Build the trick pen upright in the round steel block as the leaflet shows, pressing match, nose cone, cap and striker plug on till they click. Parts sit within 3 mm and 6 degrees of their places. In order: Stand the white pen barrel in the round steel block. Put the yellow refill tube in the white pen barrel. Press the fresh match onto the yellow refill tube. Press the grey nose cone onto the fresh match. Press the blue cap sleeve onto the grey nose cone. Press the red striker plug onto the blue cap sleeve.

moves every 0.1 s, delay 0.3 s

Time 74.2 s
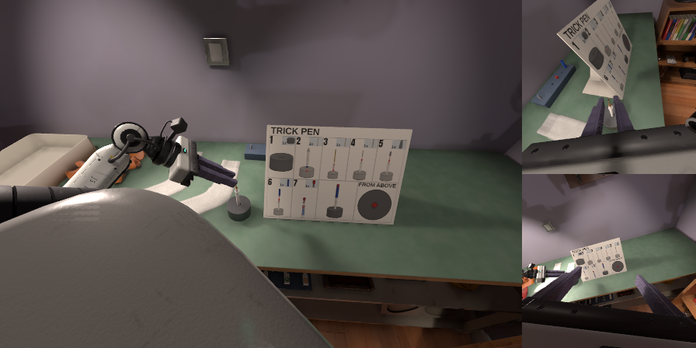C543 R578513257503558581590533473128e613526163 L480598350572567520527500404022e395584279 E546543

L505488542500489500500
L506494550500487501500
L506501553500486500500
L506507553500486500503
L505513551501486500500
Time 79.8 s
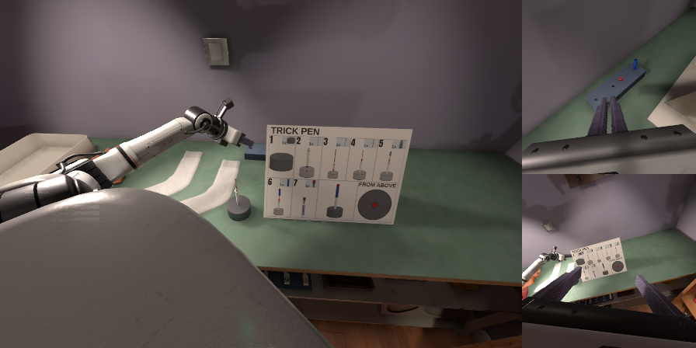C543 R578513257503558581590533473128e613526163 L490608412551567554572500431009e407571320 E546543

L496477453500515500500
L494479452499514500500
L493481452499513500500
L494483457499512500500
L494486463499510500500
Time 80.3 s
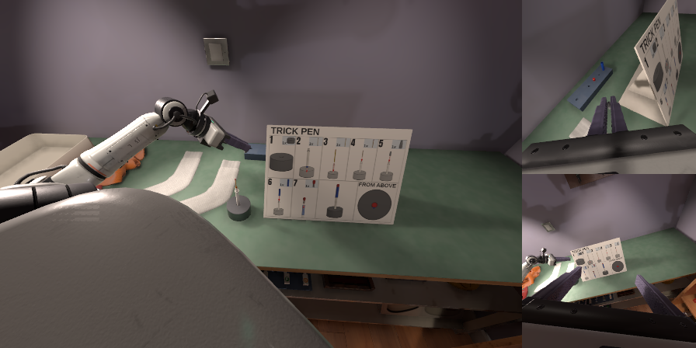C543 R578513257503558581590533473128e613526163 L488595386564567538551501414009e398572308 E546543

L495490472499508499500
L496494481500505499500
L498497491
hold
L500500500499501500500
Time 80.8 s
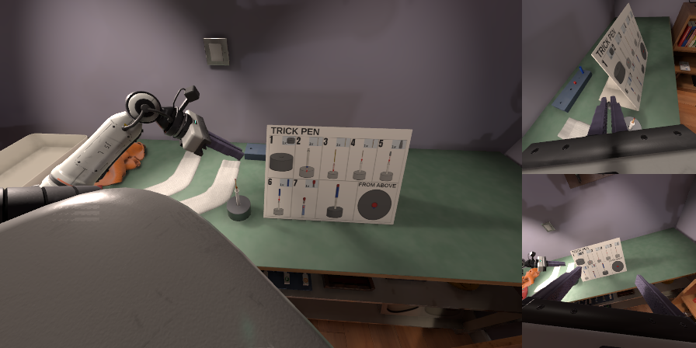C543 R578513257503558581590533473128e613526163 L485587366570567526535500406009e395576298 E546543

hold
L500500500500500500500
L500500499
L499501493
L499503485
